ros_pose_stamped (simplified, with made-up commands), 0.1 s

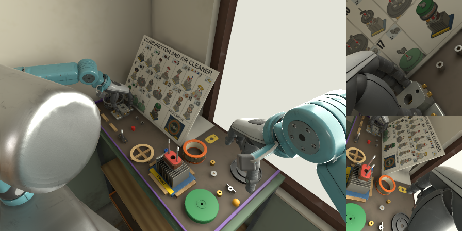R 404 -243 265, 0 0 -100, 75 66 0, 71, tips 15 -12 123, 15 105 124, 7 44 75. L 608 285 42, 0 0 -100, -95 32 0, 32, tips 15 -23 124, 23 -70 125, 6 -70 125. Base. Camera 86 -267 620, 66 38 -64, 53 -85 4
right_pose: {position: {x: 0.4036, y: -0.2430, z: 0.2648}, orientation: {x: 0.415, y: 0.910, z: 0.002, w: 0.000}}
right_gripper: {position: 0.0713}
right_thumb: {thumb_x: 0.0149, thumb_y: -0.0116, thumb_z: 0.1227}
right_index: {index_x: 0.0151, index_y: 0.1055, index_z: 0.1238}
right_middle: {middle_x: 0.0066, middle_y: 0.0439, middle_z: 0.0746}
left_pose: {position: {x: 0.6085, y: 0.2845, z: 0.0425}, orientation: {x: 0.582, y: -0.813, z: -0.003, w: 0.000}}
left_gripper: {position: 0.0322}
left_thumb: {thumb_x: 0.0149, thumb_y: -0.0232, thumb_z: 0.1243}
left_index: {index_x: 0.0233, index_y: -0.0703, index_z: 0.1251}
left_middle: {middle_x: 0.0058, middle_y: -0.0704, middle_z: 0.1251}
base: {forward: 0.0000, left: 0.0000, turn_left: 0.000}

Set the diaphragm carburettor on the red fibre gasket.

right_pose: {position: {x: 0.4035, y: -0.2429, z: 0.2646}, orientation: {x: 0.415, y: 0.910, z: 0.002, w: 0.000}}
right_gripper: {position: 0.0514}
right_thumb: {thumb_x: 0.0149, thumb_y: 0.0054, thumb_z: 0.1244}
right_index: {index_x: 0.0151, index_y: 0.0953, index_z: 0.1253}
right_middle: {middle_x: 0.0066, middle_y: 0.0439, middle_z: 0.0744}
left_pose: {position: {x: 0.6032, y: 0.2726, z: 0.0768}, orientation: {x: 0.582, y: -0.813, z: -0.002, w: -0.001}}
left_gripper: {position: 0.0172}
left_thumb: {thumb_x: 0.0171, thumb_y: -0.0499, thumb_z: 0.1162}
left_index: {index_x: 0.0219, index_y: -0.0563, index_z: 0.1216}
left_middle: {middle_x: 0.0054, middle_y: -0.0577, middle_z: 0.1210}
base: {forward: 0.0000, left: 0.0001, turn_left: 0.000}
